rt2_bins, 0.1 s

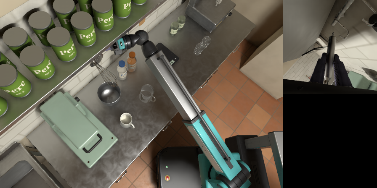R 788 -559 603, 93 36 2, 21 -50 -84, 19. Camera 627 -74 1408, -9 -34 -94, -100 3 9

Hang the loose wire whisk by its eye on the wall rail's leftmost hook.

0 130 126 126 128 128 128 255
